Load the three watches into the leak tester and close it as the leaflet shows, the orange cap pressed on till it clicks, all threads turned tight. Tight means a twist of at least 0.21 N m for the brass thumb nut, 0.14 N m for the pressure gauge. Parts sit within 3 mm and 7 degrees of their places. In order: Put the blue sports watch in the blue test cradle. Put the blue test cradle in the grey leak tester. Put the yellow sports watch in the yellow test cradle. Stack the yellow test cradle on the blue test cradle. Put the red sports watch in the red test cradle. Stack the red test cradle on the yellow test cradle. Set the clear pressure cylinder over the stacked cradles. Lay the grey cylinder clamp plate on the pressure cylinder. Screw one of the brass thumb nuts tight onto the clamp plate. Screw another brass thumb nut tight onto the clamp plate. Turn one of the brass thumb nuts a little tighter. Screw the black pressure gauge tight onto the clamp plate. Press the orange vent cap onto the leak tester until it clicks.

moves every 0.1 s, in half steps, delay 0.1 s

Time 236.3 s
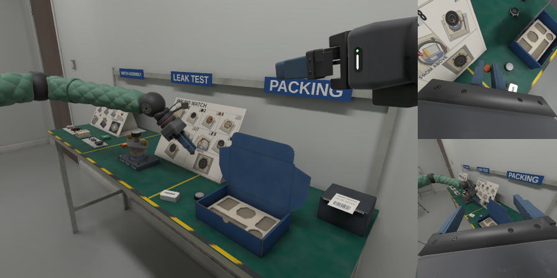C518 R541499334480510597597485521110e516611260 L488577456566574492487500401017e332523491

L383530543500456500500
L383530543500456500500
L383530543500456500500e404524485
L379532544500456502500e406516483
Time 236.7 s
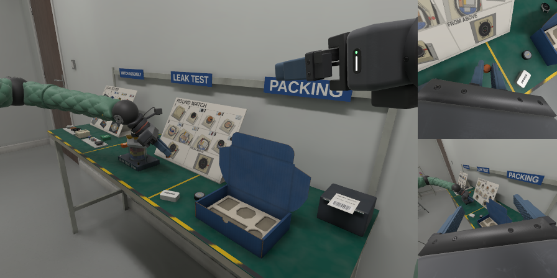C518 R541499334480511597597485521110e516611260 L464584465566574512518500402017e309528490

L379532542500456502500e409518478
L383530541500458500500e415516475
L393526540500460500500
L406526533500466500500
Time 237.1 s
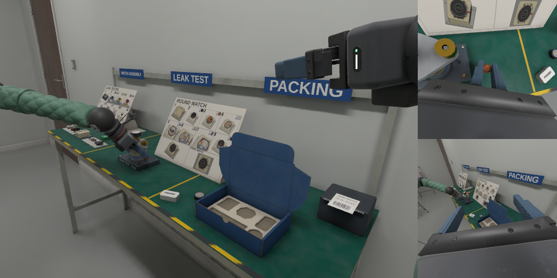C518 R541499334480511597597485521110e516611260 L440591474559574531547500412017e288531485

L433516523500476502500
L456510513500486502500
L477504506
hold
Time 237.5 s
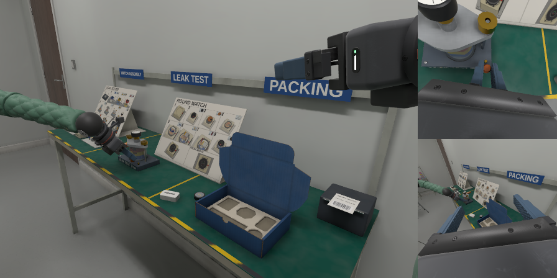C518 R541499334480511597597485521110e516611260 L428594479553575540560500420017e277533481

hold
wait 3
L502498498
hold
hold
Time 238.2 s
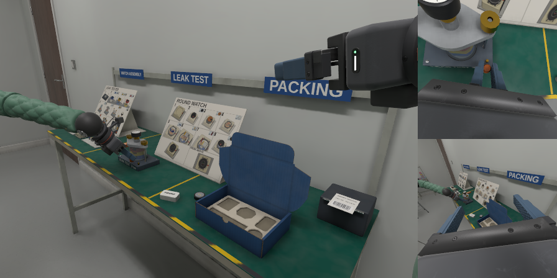C518 R541499334480511597597485521110e516611260 L427594479553575540560500420017e276533481

hold
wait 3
L509500507
L519502515
L523504517e530502511
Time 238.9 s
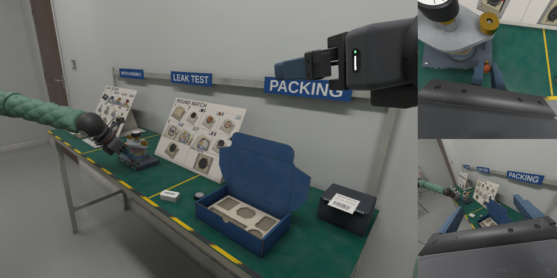C518 R541499334480511597597485521110e516611260 L429595480553575540560500420017e277533481

L521502515e526502510
L511504508e519504507
L502510502e511508504
L498512500e509508503
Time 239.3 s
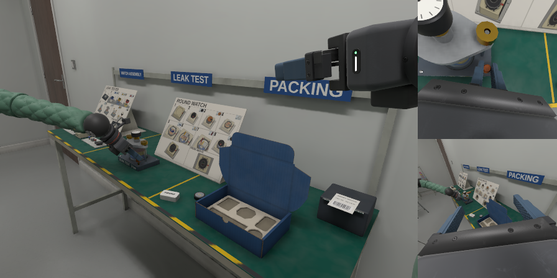C518 R541499334480511597597485521110e515611260 L432596482553575540560500420017e281533483

L498510500e511508502
L498510498e511506502
L498510498e509506503
L500506498
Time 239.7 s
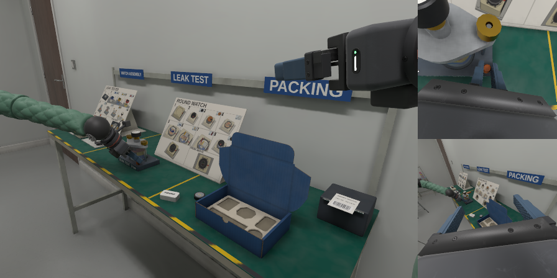C518 R541499334480511597597485521110e515611260 L432599482553575540560500420017e281534483

hold
L498500498500500500500
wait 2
L500504498
L500508500
L500514500
L500518500
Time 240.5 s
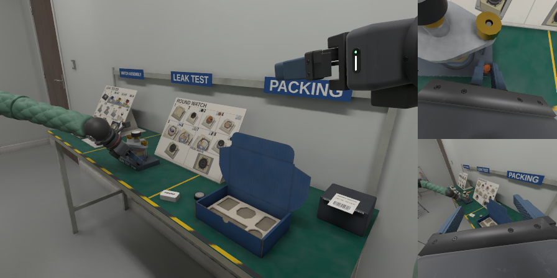C518 R541499334480511597597485521110e516611260 L433599482553574541560501420017e281535483

L500520500
L500522500
L500524500
hold
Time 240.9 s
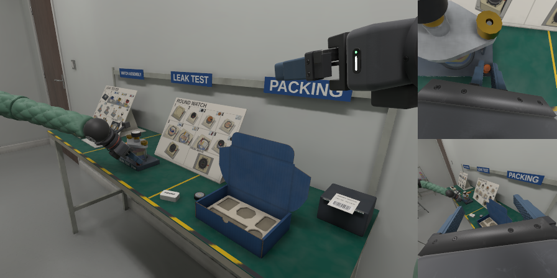C518 R541499334480511597597485521110e515611260 L433600482554574541560501420017e281535483

hold
L500516500
L500508498
L498502498
L498496498
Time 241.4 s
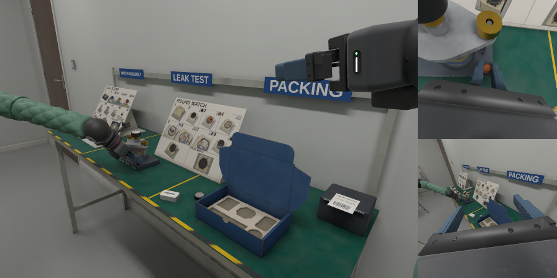C518 R541500334480511597597485521110e515612260 L433600483553574541560501420017e281536483

L498494498
hold
hold
hold
